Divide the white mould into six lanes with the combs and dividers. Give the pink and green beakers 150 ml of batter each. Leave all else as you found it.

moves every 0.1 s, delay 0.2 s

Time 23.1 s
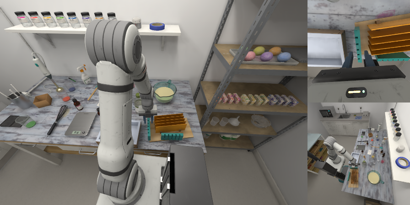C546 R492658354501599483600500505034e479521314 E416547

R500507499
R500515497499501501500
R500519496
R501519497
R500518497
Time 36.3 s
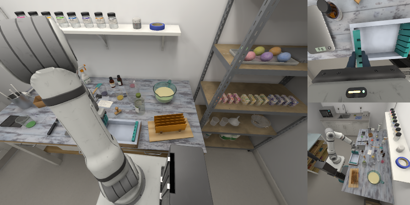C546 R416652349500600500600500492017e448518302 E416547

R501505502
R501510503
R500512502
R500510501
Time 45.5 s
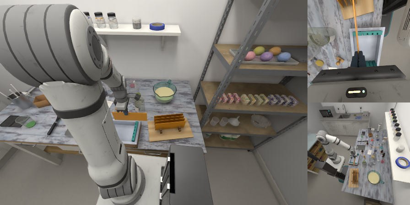C546 R453639358500600500495500400002e464514294 E416547

R475516503500502500500
R488511502
hold
hold
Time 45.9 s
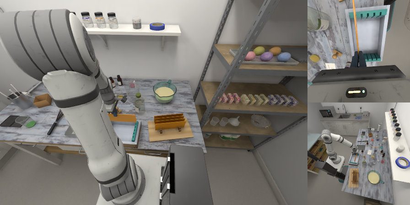C546 R439644359501600499492499400002e459516300 E416547

hold
R502502501
R503504501500500499500
R502505501500500498500
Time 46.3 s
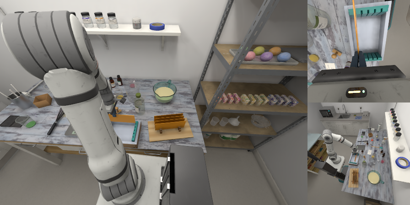C546 R438645359500600500492500400002e459516301 E416547

R499505500
R498507500500500498500
R499508500500500498500
R498506501
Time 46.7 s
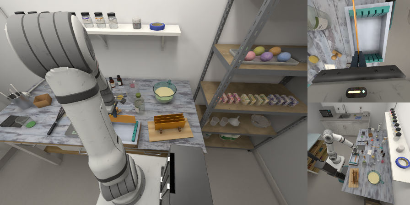C546 R439647359502600500492500400002e458517303 E416547

R497503500
R498501500
R499501500
R500503500500500502500
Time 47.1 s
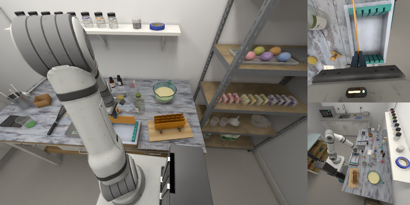C546 R438649359504600500492500400002e456518305 E416547

R501505500501500504500
R501507500
R501509500500500502500
R500507500
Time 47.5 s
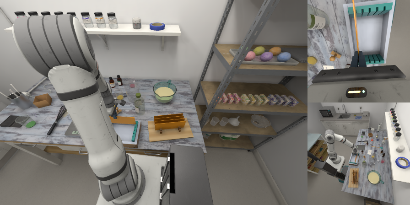C546 R438651359501600500492500400002e457518306 E416547

hold
hold
hold
R500507500
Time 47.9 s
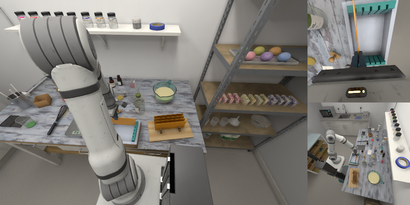C546 R438653359500600500492500400002e456519307 E416547

R500515500
R500521501
R500521501
R500517500
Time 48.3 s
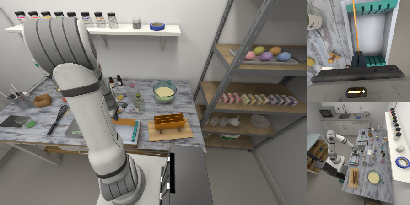C546 R438658359500600500492500400002e455521312 E416547

R500513500
R500509500
R500507500
hold
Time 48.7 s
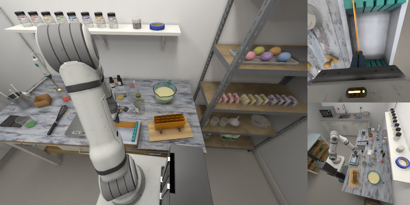C546 R438665359500600500492500400002e453524317 E416547

hold
R500502500500500501511
hold
hold
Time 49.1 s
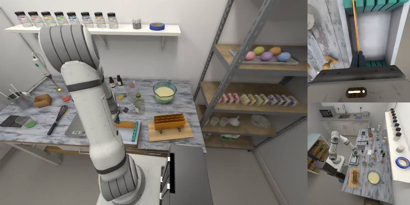C546 R438666360500600500492500400002e453524318 E416547

hold
R500497499
R500487500
R503477500
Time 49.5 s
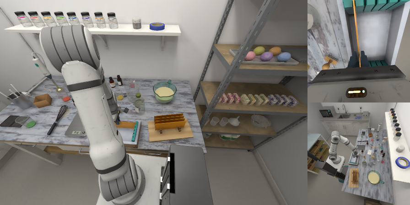C546 R438666359500600500492500400013e453524318 E416547

R520473499500499500500
R539475498500498500500
R551478498500497500500
R554481498500496500500
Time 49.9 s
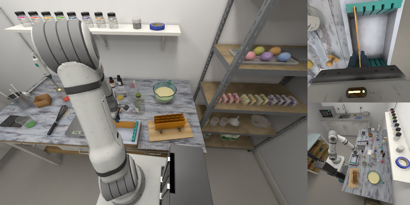C546 R444657359500600500493500400013e460519309 E416547

R554485498500496499500
R555489499500496499500
R557494498500496499500
R558498498500496499500
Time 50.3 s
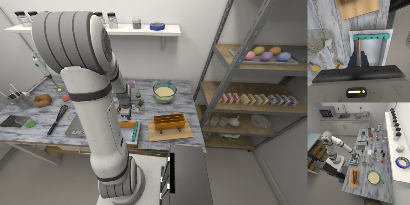C546 R466650358499600500498500400013e469516302 E416547

R558500499500497499500
R558500499500497499500
R558500499500496499500
R558501498500496499500
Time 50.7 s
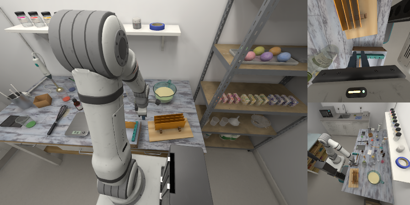C546 R490649357499600500503500400013e478516301 E416547

R558501499500496499500
R555502499500497499500
R544506499500497499500
R529510499
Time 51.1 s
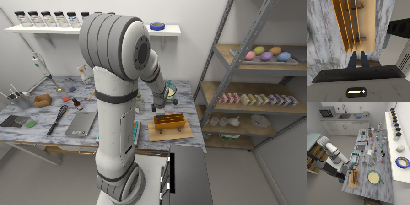C546 R514649356499600501509501400013e488518303 E416547

R514509500
R505504501
hold
hold
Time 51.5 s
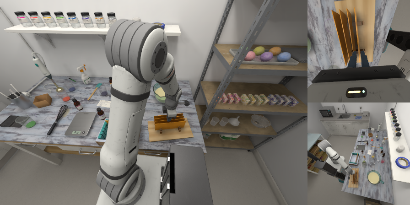C546 R525652356499600500511501401013e492520306 E416547

hold
hold
R500508500
R500517499499500500500
R500524499
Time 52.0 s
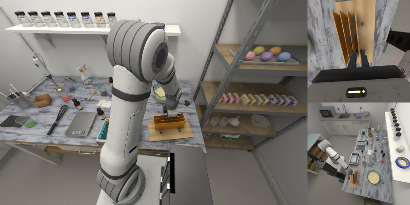C546 R525652356500600501511501401013e493521307 E416547

R500525500
R499523500
R499519501
R500511501
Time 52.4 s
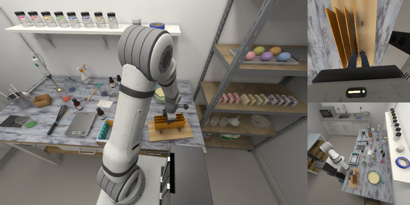C546 R525662356500600500511500401013e497525314 E416547

hold
hold
R500499499500500499487
R500500500
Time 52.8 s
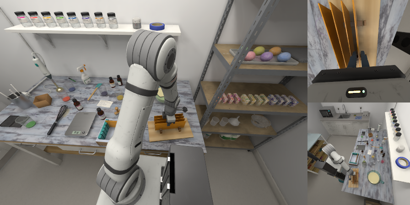C546 R525666356500600500511500401013e499527316 E416547

hold
hold
hold
hold
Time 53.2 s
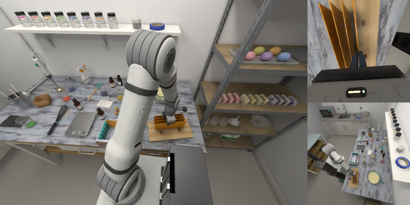C546 R525666356500600500511500401002e498527316 E416547

R499489500
R499476500
R500462499
R498454499
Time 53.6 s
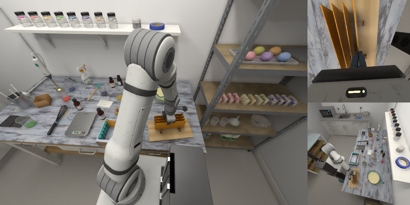C546 R524661356500600500511500401002e496524313 E416547

R488455500
R476462500500501501500
R463472499500502501500
R454481498500503500500
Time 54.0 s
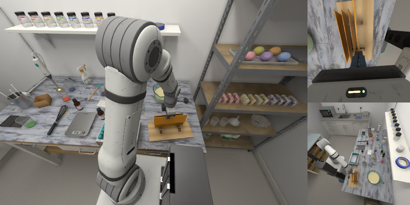C546 R520643356500600500510500401002e487517300 E416547

R449486497500503500500
R447488498500504501500
R447492498500504501500
R447496498500503501500
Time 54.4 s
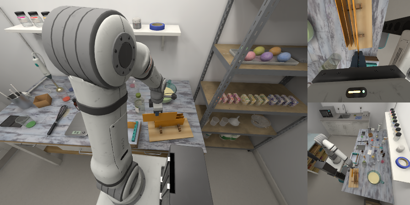C546 R500636355501600500505500400002e477513291 E416547

R447498498500503501500
R447500497500503501500
R447502498500503501500
R447504498500504501500
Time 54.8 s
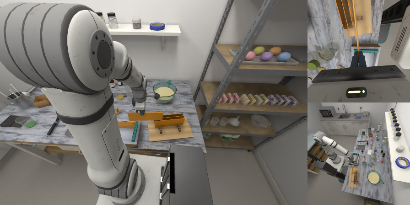C546 R477635354501600500501500400002e471512287 E416547

R447507498500504501500
R447510498500503501500
R448511499500503501500
R450512499500503501500
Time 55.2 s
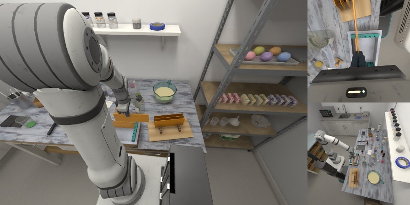C546 R455638354500600500496500400002e466513288 E416547

R462515499500503501500
R476516499
R489511500
hold
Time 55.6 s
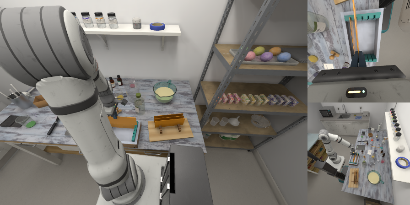C546 R440643353500600500492500400002e461514295 E416547

R499500500500500500500
hold
hold
R500505501500500498500
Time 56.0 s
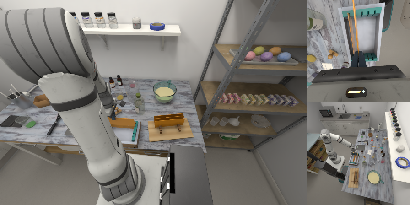C546 R438644353500600500492500400002e460515296 E416547

R499509501500500497500
R498511501500500497500
R498509501500500497500
R498506500
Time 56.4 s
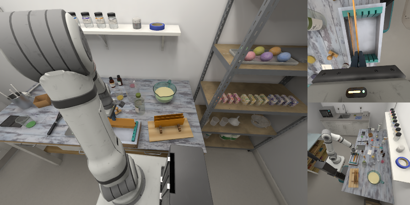C546 R438648353503600500492500400002e458516299 E416547

R497502500
R498501500
R499501500500500501500
R500503500500500503500
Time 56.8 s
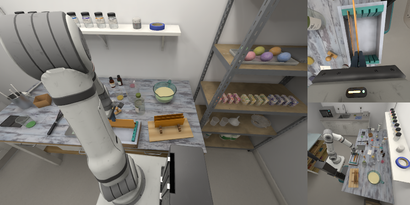C546 R437649353505600500492500400002e456516301 E416547

R501505501500500504500
R501508500
R501511500500500502500
R500514500
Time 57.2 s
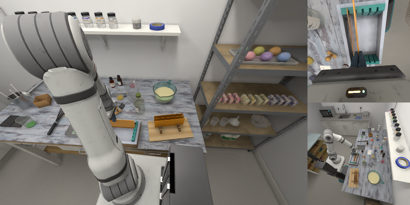C546 R437651354501600500492500400002e457517303 E416547

R500517500
R500520500
R500521500
R500518500
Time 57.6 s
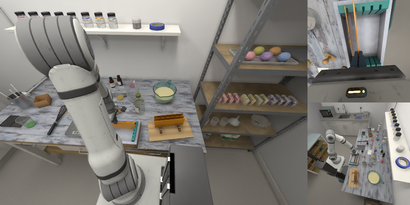C546 R438659353500600500492500400002e455520309 E416547

R500513500
R500509500
R500506500
R500503500
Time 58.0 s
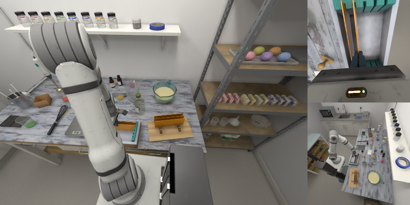C546 R438665353500600500492500400002e453522314 E416547

hold
hold
R500502500500501501511
hold
hold
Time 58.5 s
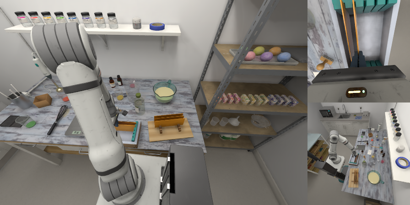C546 R438665354501600500492500400002e452523315 E416547

hold
hold
hold
R500493500
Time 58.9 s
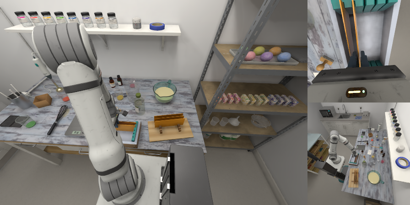C546 R438666353500600500491500400013e452523315 E416547

R500481500
R511474501500499500500
R530473502500498500500
R546477504500497500500
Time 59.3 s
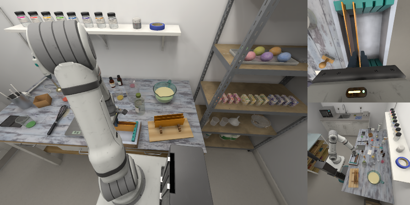C546 R440659354500600500492500400013e456520310 E416547

R552480505500496499500
R554484506500496499500
R555487506500496499500
R557491506500496499500
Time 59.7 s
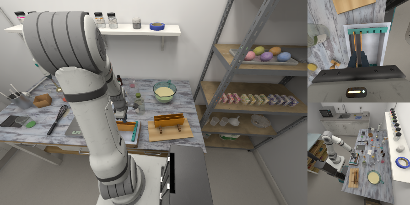C546 R460651356500600500497500400013e466516302 E416547

R558496506500496499500
R558499506500497499500
R558500507500497499500
R558500506500496499500
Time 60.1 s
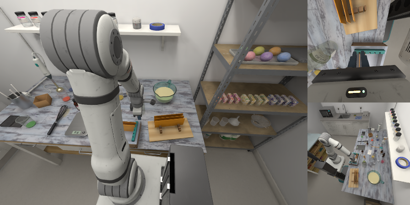C546 R484648358500600500502500400013e474516301 E416547

R558500506500496499500
R558501506500496499500
R558501507500496499500
R550504506500497499500
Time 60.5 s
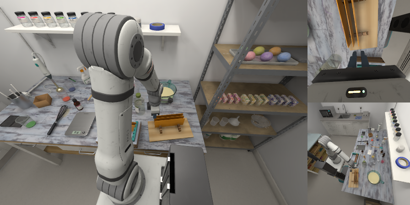C546 R508648360500600500507500400013e484518305 E416547

R537509504500498499500
R522510502
hold
hold
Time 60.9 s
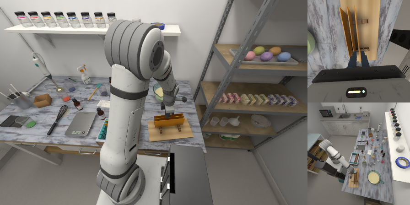C546 R524651361500600500511500401013e492521309 E416547

hold
R500500501
R500505501
R500514500
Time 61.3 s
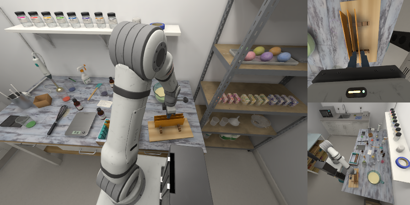C546 R524651362500600500511500401013e492522309 E416547

R500521500
R500525500
R500525500
R499523500
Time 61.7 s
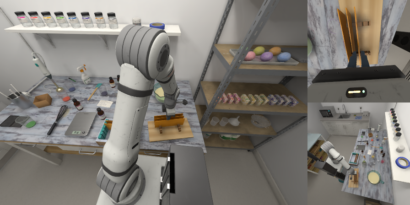C546 R524659362500600500511500401013e495525314 E416547

R500516500
R500507500
hold
hold
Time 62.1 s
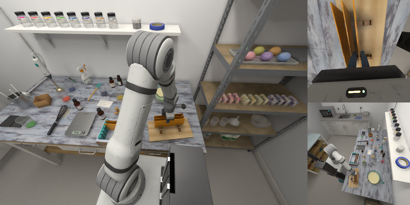C546 R524666362500600500511500401013e498528319 E416547

R500499500500499500487
hold
R500500500
hold
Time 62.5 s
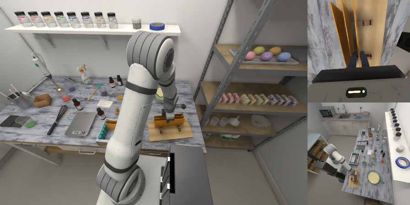C546 R524666362500600500511500401004e498528319 E416547

hold
hold
R500489500
R500477500
R499462500
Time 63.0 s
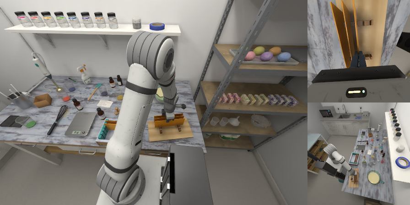C546 R524666362500600500511500401002e497527318 E416547

R497454499
R488454498500501501500
R476461496500502501500
R462472494500503500500
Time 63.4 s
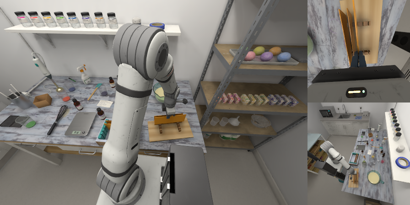C546 R523649362500600500511500401002e490520306 E416547

R453482492500503500500
R449486491500503500500
R449488491500503501500
R448492491500503501500
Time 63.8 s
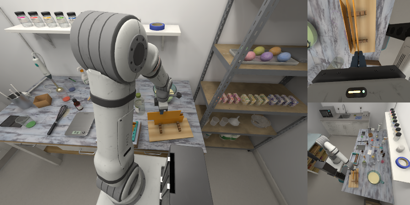C546 R507639359500600500507500400002e479514295 E416547

R447496491499504501500
R447498491499504501500
R447500491500503501500
R447502490500503501500
